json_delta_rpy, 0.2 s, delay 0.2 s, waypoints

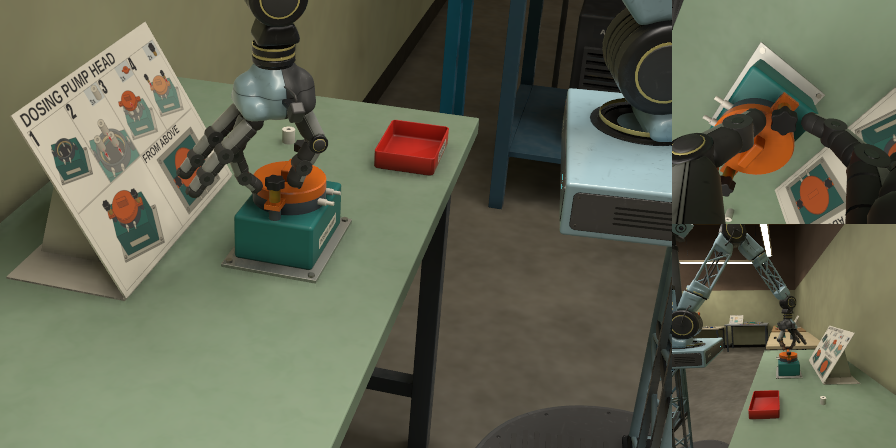R 585 186 149, -1 0 -100, 87 50 -1, 37, tips 0 -31 176, 30 124 157, 0 29 178, -30 125 157. Camera 248 1566 856, 15 -86 -48, -98 -19 3

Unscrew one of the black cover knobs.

{"arm": {"position": {"x": -0.1, "y": 0.4, "z": 0.6}, "rotation": {"roll": -0.2, "pitch": -0.4, "yaw": -42.3}, "grip": 0.19, "thumb": {"thumb_x": 0.0, "thumb_y": 4.0, "thumb_z": 0.0}, "index": {"index_x": 0.0, "index_y": -0.2, "index_z": 0.4}, "middle": {"middle_x": 0.0, "middle_y": -4.0, "middle_z": 0.0}, "ring": {"ring_x": 0.0, "ring_y": -0.5, "ring_z": 0.5}}}
